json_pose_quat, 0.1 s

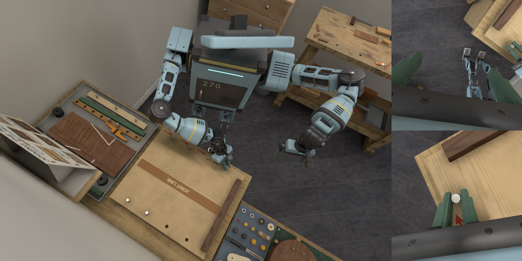R 423 121 71, 32 46 -83, 82 -58 0, 15. L 415 351 321, 0 0 -100, 0 -100 0, 110. Base. Camera 891 -70 1267, -48 -1 -88, -18 98 9
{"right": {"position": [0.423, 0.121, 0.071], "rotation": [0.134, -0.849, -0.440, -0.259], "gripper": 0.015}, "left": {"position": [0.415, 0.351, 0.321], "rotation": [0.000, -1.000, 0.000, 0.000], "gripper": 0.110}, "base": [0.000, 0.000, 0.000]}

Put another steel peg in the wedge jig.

{"right": {"position": [0.423, 0.121, 0.057], "gripper": 0.000}}
